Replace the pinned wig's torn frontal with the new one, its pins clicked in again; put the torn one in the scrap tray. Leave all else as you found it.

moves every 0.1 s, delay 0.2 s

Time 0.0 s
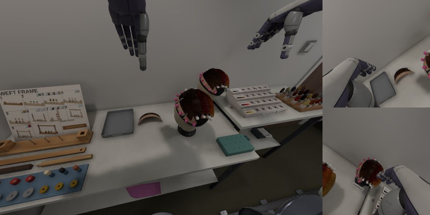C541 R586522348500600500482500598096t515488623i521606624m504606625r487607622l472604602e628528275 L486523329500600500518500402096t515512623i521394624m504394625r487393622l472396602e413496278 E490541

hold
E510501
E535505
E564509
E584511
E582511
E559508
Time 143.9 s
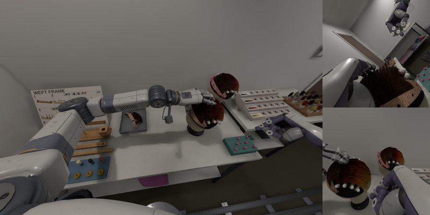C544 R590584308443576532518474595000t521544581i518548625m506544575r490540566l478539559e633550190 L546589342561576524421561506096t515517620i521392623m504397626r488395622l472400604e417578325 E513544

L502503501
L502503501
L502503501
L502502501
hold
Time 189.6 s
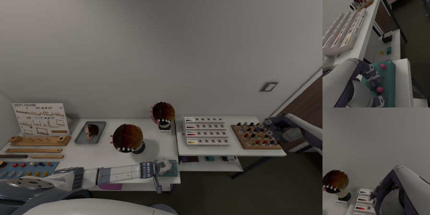C544 R591584308443576532518474595000t521544581i518548625m506544575r490540566l478539559e634550190 L506702305504600503413505451023t515472624i524434625m506434626r490460566l479461560e408625276 E513544

Lt500499500
Lt500495500i500504500m500505500
hold
L501500501i500504500m500506500
Lt500494500i500504500m500506500
L502501501i500504500m500506500
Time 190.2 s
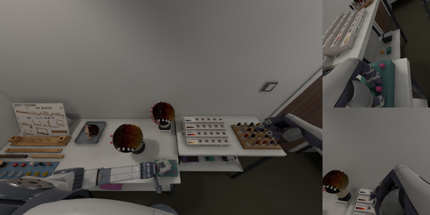C544 R591584308443576532518474595000t521544581i518548625m506544575r490540566l478539559e634550190 L506702305504600503413505450017t515470624i524438625m506439626r490460566l479461560e408625276 E513544

Lt500496500i500505500m500506500
L500501500t500494499i500505500m500506499
Lt501493499i500505500
Lt501498499i500505500m500501499
Lt500496499i500501500m500502499
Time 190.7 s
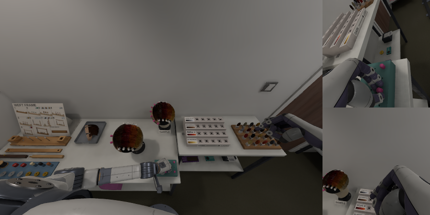C544 R591584308443576532518474595000t521544581i518548625m506544575r490540566l478539559e634550190 L507702305504600503413505450007t515467625i524444625m506446626r490460566l479461560e408626276 E513544

Lt501492498i499501499m500504498r500500499l500500499
Lt501490498i499501499m500505498r500500497l500500497
Lt501490497i499502499l501500497
Li499503499r500500497
L500499500t501488496i499505498m499507497r500500497l501499498
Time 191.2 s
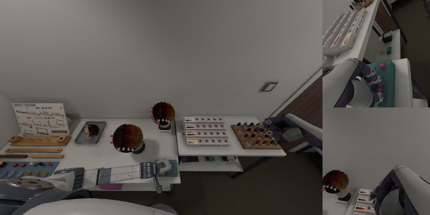C544 R590584308443576532518474595000t521544581i518548625m506544575r490540566l478539559e633550190 L507702305504600503413505450005t515466625i524446625m507446626r490460564l478461558e408626276 E513544

L501497500t501487496l500500498
L500493500r500500497l500500498
L500488500t500488496r500500497l500500498
L499482500l500499498
L500475500r500499497l500499498
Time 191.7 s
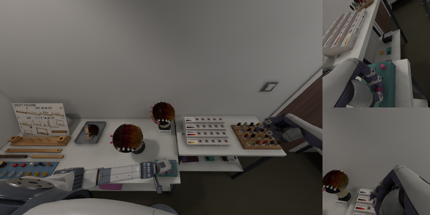C544 R590585308443576532518474595000t521544581i518548625m506544575r490540566l478539559e633550190 L507700305504600503413505450003t515464624i524446625m506447626r490460560l479460555e407625276 E513544

L492472496499500498500l500499498
L479472488497500493500
L464475480496500489500r499499499l500499499
L453478476495500486500
L447480476495500485500
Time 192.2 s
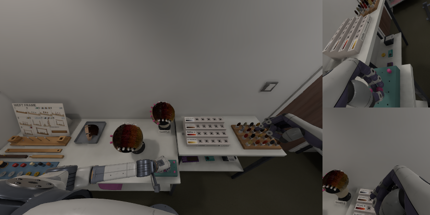C544 R590585308443576532518474595000t521544581i518548625m506544575r490540566l478539559e633550190 L502688302510600501414509450003t515464624i524446625m506447626r491459557l478459552e395618274 E513544

L445482477495500485500r500498499
L444483479495500484500
L444484482495500484500
L443484485495500484500
L441484487494500484500
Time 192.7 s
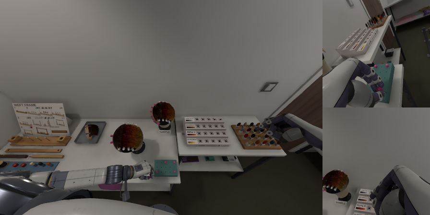C544 R590584308443576532518474595000t521544581i518548625m506544575r490540566l478539559e633550190 L478679291534594493418526449003t515464624i524446625m506447626r490457556l478458551e372595264 E513544

L440483491494500484500
L441482496495500484500
L441482502495500483500
L442481507495500483500
L444480512494500484500
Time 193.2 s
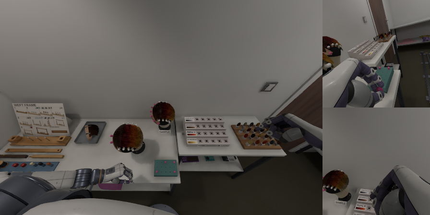C544 R591584308443576532518474595000t521544581i518548625m506544575r490540566l478539559e633550190 L451670287557581485427542446003t515464624i524446625m506447626r490457556l478458551e364574263 E513544

L445479518494500484500
L449478525495500485500
L453478531496501486500t499489497
L459477537496501487500
L463477542496500489500
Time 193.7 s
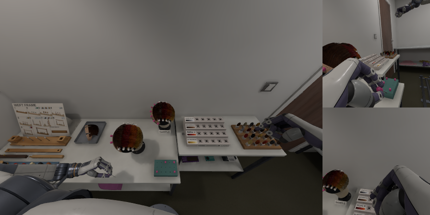C544 R590584308443576532518474595000t521544581i518548625m506544575r490540566l478539559e633550190 L425659295576562479440554442003t515464624i524446625m506447626r490457556l478458551e363570265 E513544

L470478545497500492500
L475478549
L481478552
L486479555
L492481555
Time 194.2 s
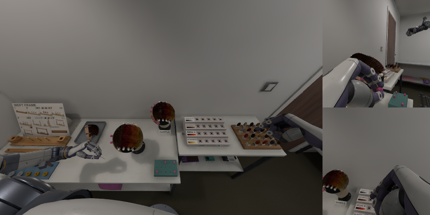C544 R591584308443576532518474595000t521544581i518548625m506544575r490540566l478539559e633550190 L410647316583550476447559440003t514464625i524446625m506447626r490457556l478458551e366577268 E513544

L497483554
L501485551
L505489547
L510494538
L515499529
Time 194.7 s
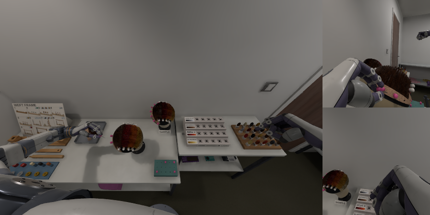C544 R590584308443576532518474595000t521544581i518548625m506544575r490540566l478539559e633550190 L408638342583550476447559440003t514464625i524446625m506447626r490457556l478458551e373588279 E513544

L517503517
L516506506
L511506499
L505504497
hold
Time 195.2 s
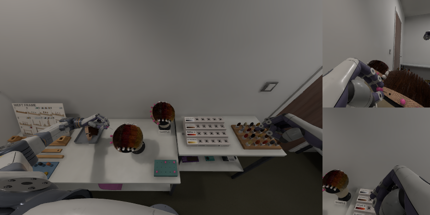C544 R590585308443576532518474595000t521544581i518548625m506544575r490540566l478539559e633550190 L415639352583550476447559440003t514464625i524446625m506447626r490457556l478458551e377592283 E513544

hold
hold
L501501500500499500500
L503501500501499501500
L504502500501499501500
L504502499
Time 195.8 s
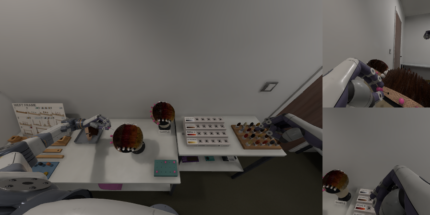C544 R590585308443576532518474595000t521544581i518548625m506544575r490540566l478539559e633550190 L415640351583550477447559439003t514464625i524446625m506447626r490457556l478458551e377592283 E513544

L503502499
L502501500
L502501500
hold
L502501499
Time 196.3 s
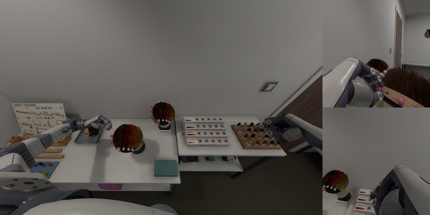C544 R590585308443576532518474595000t521544581i518548625m506544575r490540566l478539559e633550190 L417641351583551478447559439003t514464625i524446625m506447626r490457556l478458551e377592282 E513544

hold
L502502499
L503502499
L504503499
L504503499
